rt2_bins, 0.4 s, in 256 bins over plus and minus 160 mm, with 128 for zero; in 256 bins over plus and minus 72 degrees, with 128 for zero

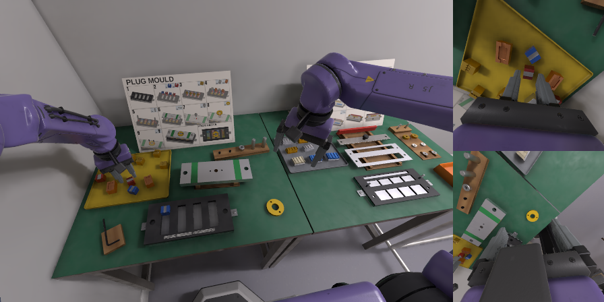R 420 -255 221, 0 0 -100, -65 -76 0, 94. L 548 276 56, 0 0 -100, -38 93 0, 33. Base. Camera 128 -13 596, 66 -11 -74, -17 -99 0

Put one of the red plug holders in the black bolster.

0 128 128 128 128 128 128 0 128 128 111 128 128 128 164 128 128 128
